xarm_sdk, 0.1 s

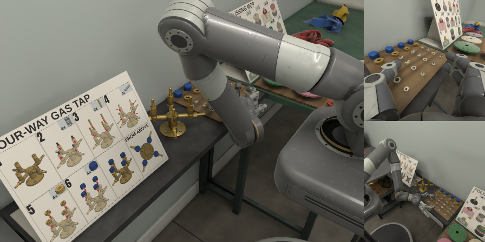R 485 -236 60, 60 -76 -24, -79 -62 0, 104, tips 0 -70 176, 30 59 178, 0 57 178, -30 121 160. Base. Camera 8 666 727, 49 -62 -61, -79 -62 0
arm.set_servo_cartesian([485.5, -236.2, 59.7, 179.4, -76.1, -51.2])
arm.set_gripper_position(579)
arm.move_thumb(0.0, -70.1, 175.8)
arm.move_index(30.3, 59.3, 178.0)
arm.move_middle(0.0, 57.0, 177.8)
arm.move_ring(-30.3, 121.3, 160.0)
base.move(0.0, 0.0, 0.0)

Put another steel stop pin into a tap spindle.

arm.set_servo_cartesian([487.2, -237.2, 50.5, 178.8, -79.0, -50.6])
arm.set_gripper_position(472)
arm.move_thumb(0.0, -60.6, 175.8)
arm.move_index(30.3, 47.3, 178.0)
arm.move_middle(0.0, 44.5, 177.8)
arm.move_ring(-30.3, 124.5, 157.2)
base.move(0.1, 0.0, 0.0)
